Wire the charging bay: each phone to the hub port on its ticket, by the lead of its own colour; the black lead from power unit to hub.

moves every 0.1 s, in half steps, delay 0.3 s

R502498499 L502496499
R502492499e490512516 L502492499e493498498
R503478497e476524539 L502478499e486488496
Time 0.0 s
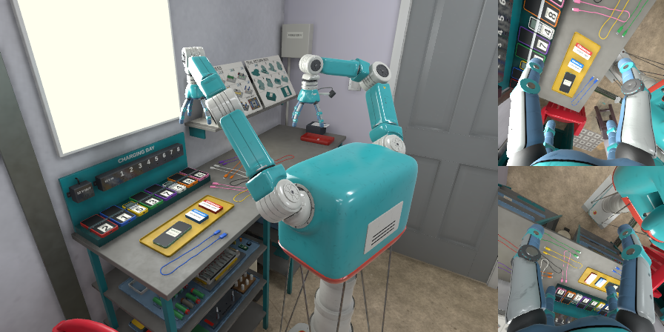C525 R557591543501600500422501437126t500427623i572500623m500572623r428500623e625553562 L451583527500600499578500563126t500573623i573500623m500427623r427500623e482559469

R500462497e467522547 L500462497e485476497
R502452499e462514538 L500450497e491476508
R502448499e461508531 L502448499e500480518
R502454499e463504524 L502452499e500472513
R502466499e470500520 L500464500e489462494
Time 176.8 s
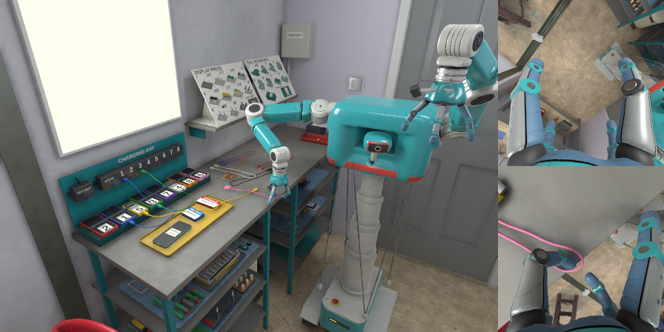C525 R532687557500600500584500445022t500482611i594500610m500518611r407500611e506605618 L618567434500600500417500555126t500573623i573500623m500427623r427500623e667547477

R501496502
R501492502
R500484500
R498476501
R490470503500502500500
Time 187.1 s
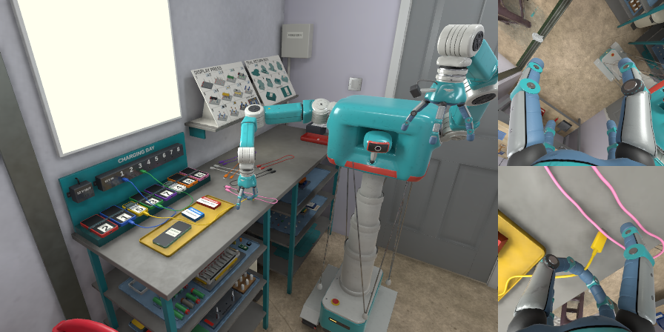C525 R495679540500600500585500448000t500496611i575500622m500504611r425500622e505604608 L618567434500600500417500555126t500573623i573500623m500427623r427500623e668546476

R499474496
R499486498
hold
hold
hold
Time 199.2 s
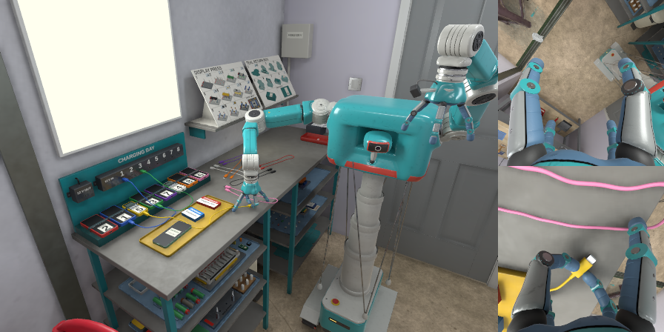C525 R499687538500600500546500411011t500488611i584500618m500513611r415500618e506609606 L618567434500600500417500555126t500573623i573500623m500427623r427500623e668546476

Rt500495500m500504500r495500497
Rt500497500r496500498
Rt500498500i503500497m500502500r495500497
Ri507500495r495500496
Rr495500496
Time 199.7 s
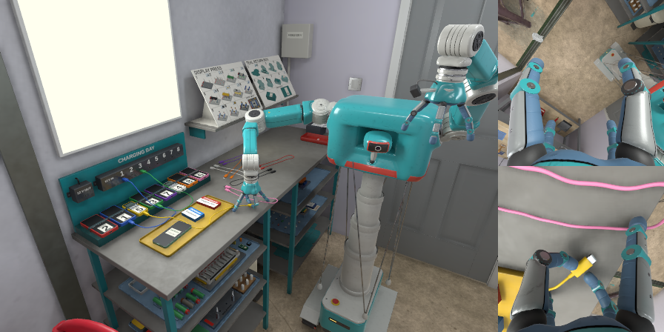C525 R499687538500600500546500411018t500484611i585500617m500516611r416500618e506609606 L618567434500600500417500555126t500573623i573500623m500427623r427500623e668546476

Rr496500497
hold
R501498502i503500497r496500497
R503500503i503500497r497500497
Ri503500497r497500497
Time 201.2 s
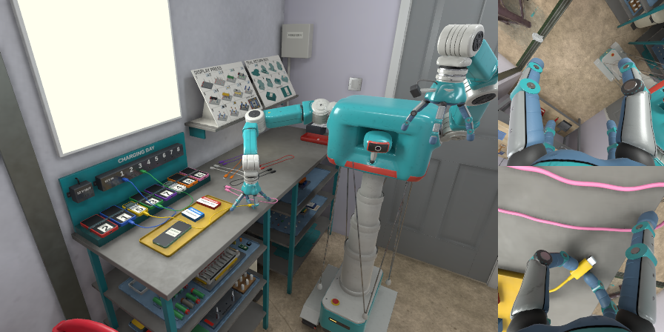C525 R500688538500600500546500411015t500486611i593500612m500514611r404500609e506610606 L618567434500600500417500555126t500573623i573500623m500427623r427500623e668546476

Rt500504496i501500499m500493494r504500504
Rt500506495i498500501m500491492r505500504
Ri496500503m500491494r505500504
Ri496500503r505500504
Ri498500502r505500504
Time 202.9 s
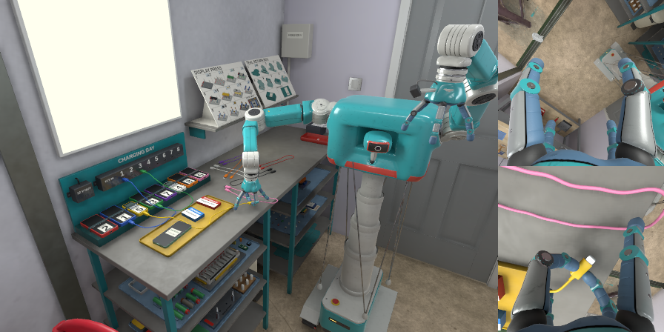C525 R500683538500600500549500413011t500488611i583500619m500512611r423500621e506607606 L618567434500600500417500555126t500573623i573500623m500427623r427500623e668546476

R492416507500428500500
R494414505500424500500
R494416505500424500500
R493416504500424500500e503462503
R493418504500424500500
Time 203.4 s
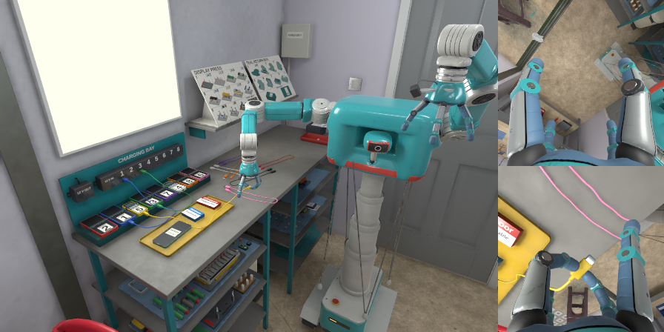C525 R498663538500600499586500449011t500488611i580500620m500512611r424500621e505598610 L618567434500600500417500555126t500573623i573500623m500427623r427500623e668546476

R494422505500428500500
R494428505500434500500
R495442504500448500500
R497460503500464500500
R498478501500482500500
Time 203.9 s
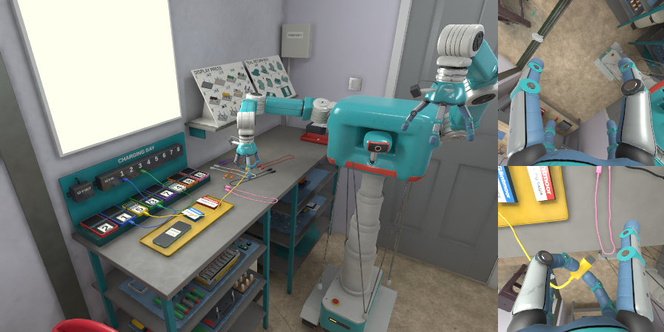C525 R496641539500600500599500517011t500488611i580500620m500512611r424500621e506588611 L618567434500600500417500555126t500573623i573500623m500427623r427500623e667546477

hold
hold
hold
hold
hold
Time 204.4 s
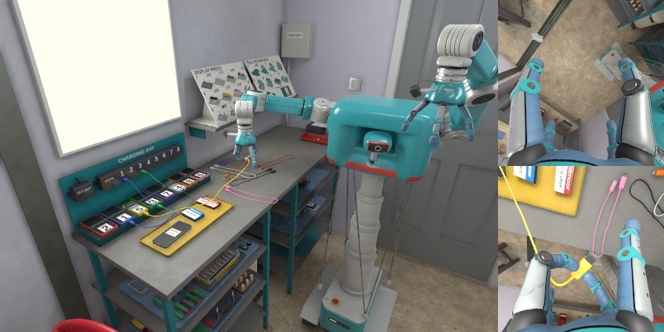C525 R495632540500600500590500545011t500488611i580500620m500512611r424500621e506586611 L618567434500600500417500555126t500573623i573500623m500427623r427500623e667546477

hold
B501500500
B507500500
B518500500
B531500501
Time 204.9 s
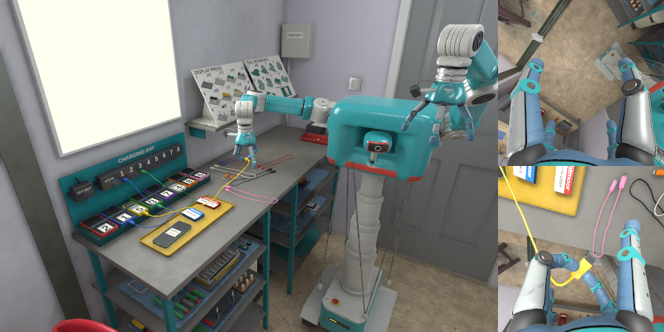C525 R495632540500600500590500544011t500488611i580500620m500512611r424500621e506586610 L618567434500600500417500555126t500573623i573500623m500427623r427500623e667546477

B542500501
B551500502
B557500502
B560500501
B561500501
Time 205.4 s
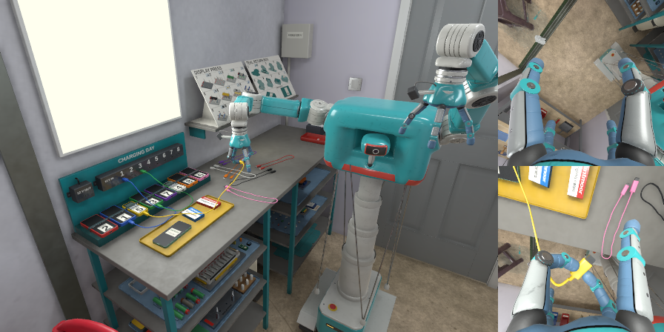C525 R488632529500600500590500544011t500488611i580500620m500512611r424500621e499586599 L611567423500600500417500555126t500573623i573500623m500427623r427500623e660546466

B558500501
B553500501
B543500500
B533500500
B520500499
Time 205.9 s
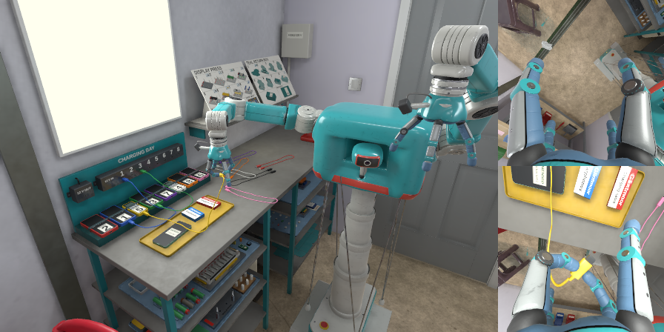C525 R470632501500600500589500545011t500488611i580500620m500512611r424500621e481586572 L594568396500600500416500555126t500573623i573500623m500427623r427500623e643546439

hold
hold
hold
hold
hold
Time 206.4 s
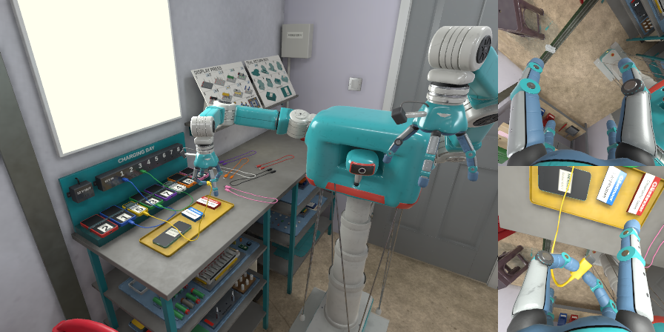C525 R462632488501600500589499545011t500488611i580500620m500512611r424500621e473586559 L586568383500600501416500554126t500573623i573500623m500427623r427500623e636546427

hold
hold
hold
hold
hold
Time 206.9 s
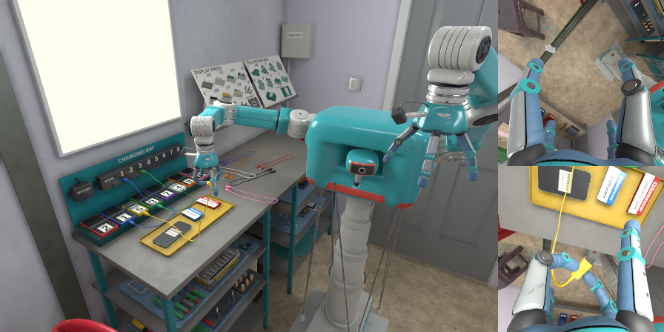C525 R462632488500600500589499545011t500488611i580500620m500512611r424500621e473586559 L586568383500600500416500554126t500573623i573500623m500427623r427500623e635546426

hold
R486496515504496502500
R466496531510492505500
R444498548515488508500
R427498563519484513500
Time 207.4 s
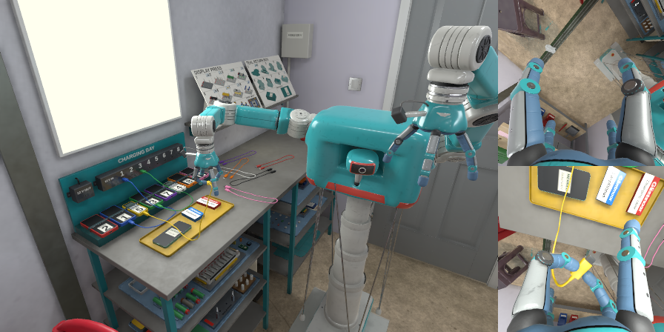C525 R462632488500600500589500545011t500488611i580500620m500512611r424500621e473586559 L587568383500600500416500554126t500573623i573500623m500427623r427500623e635546427

R419500572521480516500
R422502581523478517500
R439508589523478517500
R460516595523480517500
R474520599525480523500
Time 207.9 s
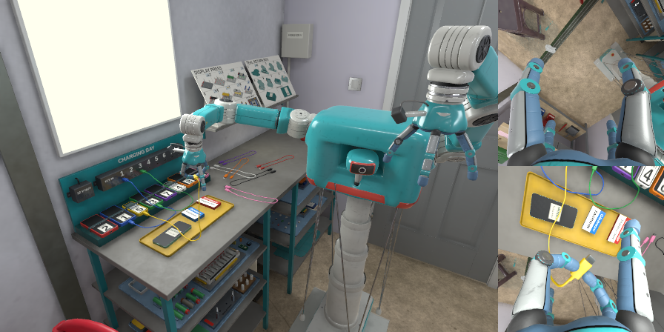C525 R445632502490599514583500556011t500488611i580500620m500512611r424500621e473585563 L587567383500600500416500554126t500573623i573500623m500427623r427500623e635546427

R480518602529480531500
R468512598535480538500
R453506593541482544500
R441500585540484547500
R434496580538486547500
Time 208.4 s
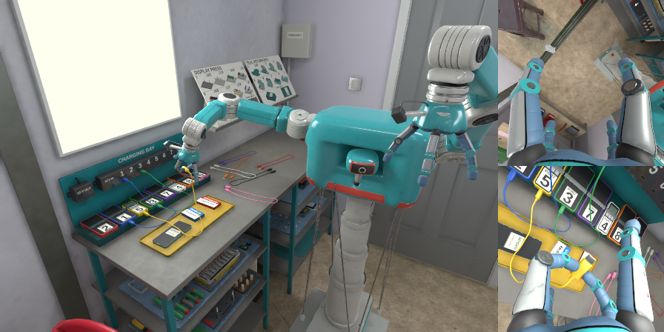C525 R433636528466588533570500571011t500488611i581500620m500512611r424500622e477582578 L587567384500600500416500554126t500573623i573500623m500427623r427500623e635546427

R430494576533490545500
R431492570530492541500
R431492564527494537500
R439492555523494533500
R453492543517496525500
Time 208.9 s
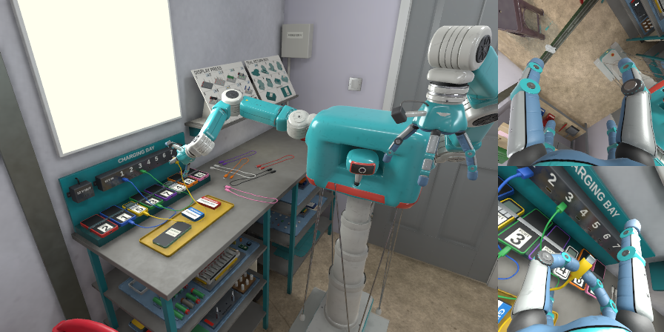C525 R416636552430550551559500581011t500488611i581500620m500512611r424500622e480582586 L587567384500600500416500554126t500573623i573500623m500427623r427500623e635546427

R468494530510498518500
R485496516506498510500
hold
hold
hold
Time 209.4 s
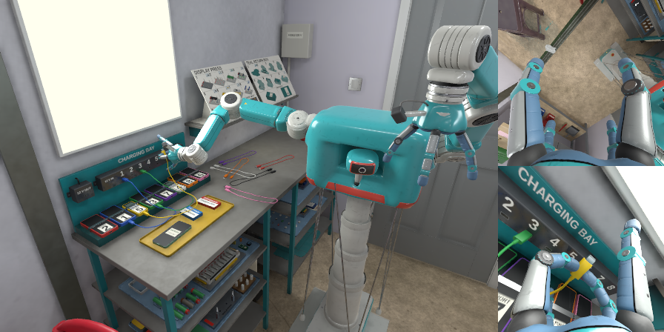C525 R401634565418519554555500583011t500488611i581500620m500512611r424500622e479586587 L587567384500600500416500554126t500573623i573500623m500427623r427500623e635546427

hold
hold
hold
hold
R500496500
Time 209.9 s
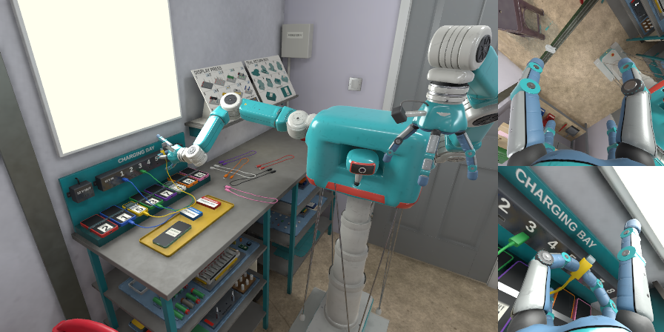C525 R400634566418517554555500584011t500488611i581500620m500512611r424500622e479586587 L587567384500600500416500554126t500573623i573500623m500427623r427500623e635546427

hold
hold
hold
R501498502i503500498m500490494r494500497
hold
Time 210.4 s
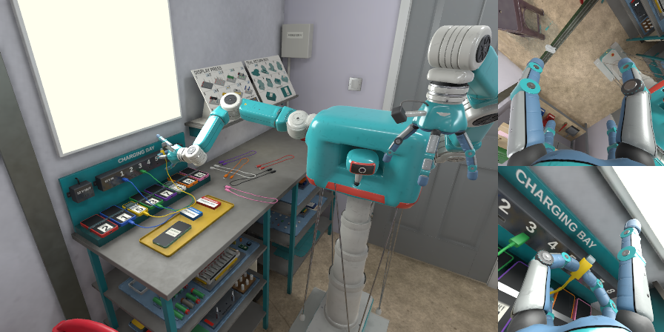C525 R400634565418517554555500584011t500488611i581500620m500512611r424500622e479586587 L587567384500600500416500554126t500573623i573500623m500427623r427500623e635546427

Rr494500497
Rr494500496
Rr494500496
Rr494500496
Rr494500496
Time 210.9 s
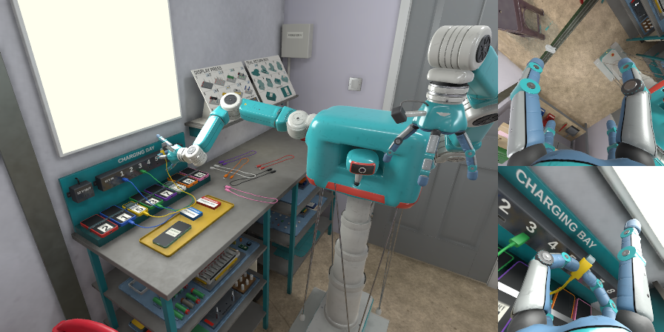C525 R400634565418517554555500584011t500488611i581500620m500512611r419500619e479586587 L587567384500600500416500554126t500573623i573500623m500427623r427500623e635546427

Rr494500496
hold
hold
hold
R500498503
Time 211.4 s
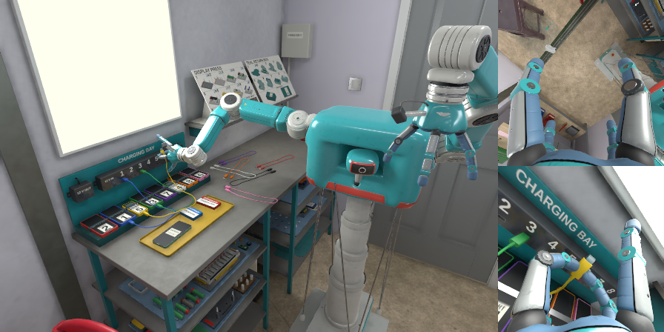C525 R400634565418517554555500584011t500488611i581500620m500512611r410500613e479586587 L587567384500600500416500555126t500573623i573500623m500427623r427500623e635546427

R491500508501500502500
R479500515501500504500
R470502520502500506500
R467502523504500507500
R470502520505500509500
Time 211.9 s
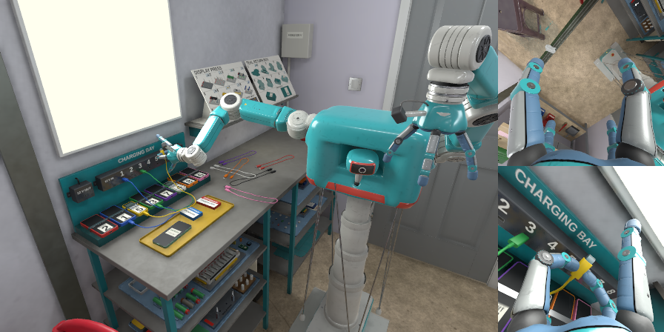C525 R399634566418516554555500584011t500488611i581500620m500512611r408500612e479586587 L587567384500600500416500554126t500573623i573500623m500427623r427500623e635546427

R473500518507500508500e493510485
R477498517505500506500
R482498513
R486500515501500502500
R486502512
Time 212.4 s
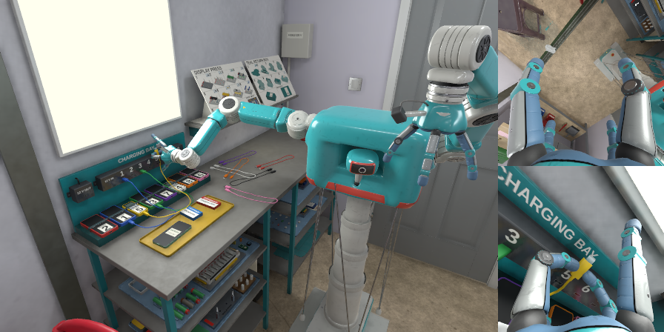C525 R391635571417509555555500583011t500488611i581500620m500512611r408500612e478590584 L587567384500600500416500555126t500573623i573500623m500427623r427500623e635546427

R489504509
R494506505
R497506503
R500508503
hold
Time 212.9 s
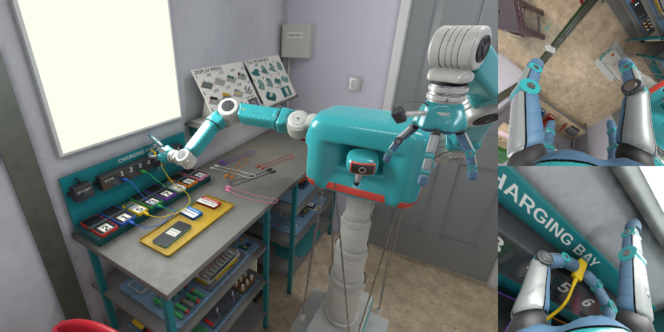C525 R386636574417506555555500583011t500488611i581500620m500512611r408500612e477591583 L587567384500600500416500555126t500573623i573500623m500427623r427500623e635546426

hold
Rt500502499i514500489m500497498r496500497
Rt500507495i513500491m500489492r499500500
Rt500512491i508500494m500482486r504500503
Rt500514489i500500499m500480483
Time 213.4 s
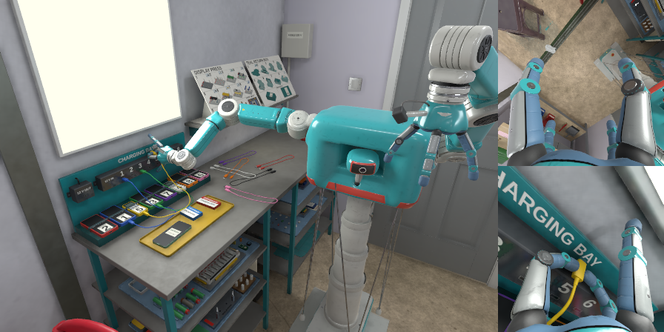C525 R386636574417506555555500584011t500488611i582500620m500512611r408500612e477592582 L587567383500600500416500555126t500573623i573500623m500427623r427500623e635546426

R504504499499500498500i496500503r505500504
R512502495497500497500i494500504r506500504
R525502483494500490500i494500504
R537504476488500484500i494500504r506500504
R540512473485500476500i494500503r506500503
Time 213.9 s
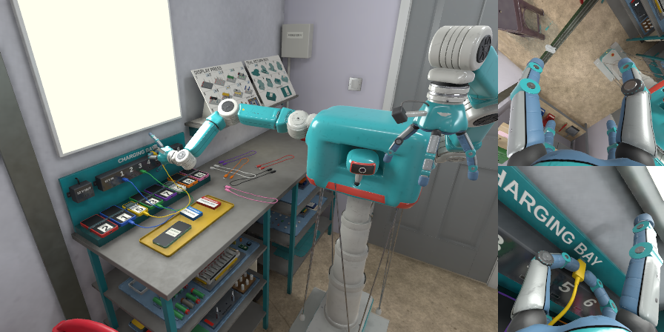C525 R386637574417507555555500584011t500488611i589500615m500512611r411500614e477592583 L587567384500600500416500554126t500573623i573500623m500427623r427500623e635546426

R537522476481500472500i495500503r506500503
R527534482481500472500
R516542491483500475500i496500502r505500503
R509536498488500484500
R501524502493500492500
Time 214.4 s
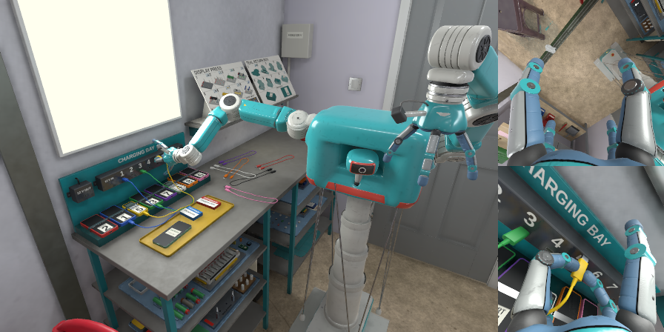C525 R396641568420530552555500584011t500488611i580500620m500512611r420500620e479587586 L587567384500600500416500554126t500573623i573500623m500427623r427500623e635546427

R498512501
R501502502i498500501
hold
Rr499500499
hold
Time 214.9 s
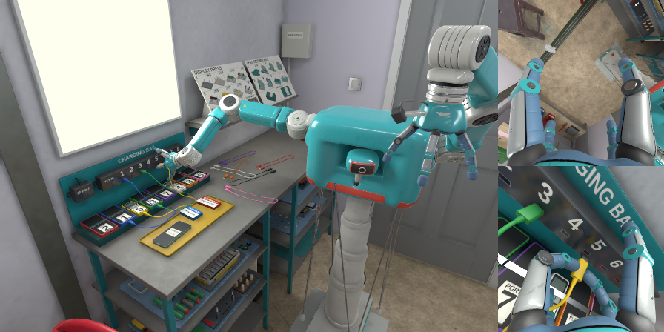C525 R397649567424542550555500583011t500488611i577500621m500512611r424500622e479588586 L587567384500600500416500555126t500573623i573500623m500427623r427500623e635546427

hold
R495498504500498500500r501500500
R491498508
R489498509
R491498508
R492496507
R494496505
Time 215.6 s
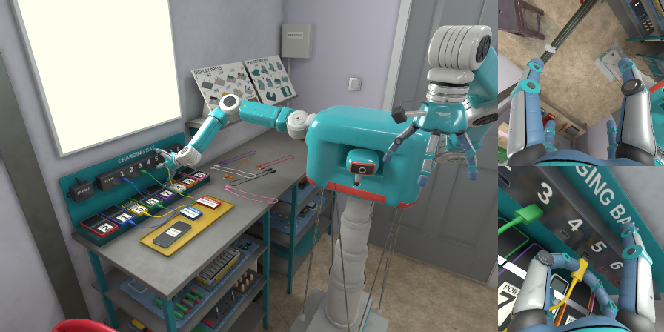C525 R396649568424542549554500584011t500488611i575500622m500512611r425500622e479588586 L587567384500600500416500554126t500573623i573500623m500427623r427500623e635546427

R494494505
R495494507
R497494505
hold
hold
